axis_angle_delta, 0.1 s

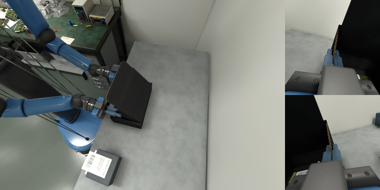R 559 -25 131, 100 2 -4, 2 -100 -5, 6. L 541 201 130, 99 13 -4, 14 -99 5, 6. Base. Camera 758 -194 733, -19 44 -88, 94 33 -4

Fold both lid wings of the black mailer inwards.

right position: 0.0 0.0 -0.1; rotation: 0.12 0.84 -0.53 0.3; gripper: 0.4
left position: 0.0 0.0 0.1; rotation: 0.45 0.27 0.85 0.1; gripper: 4.6
base: 0.0 0.0 0.0
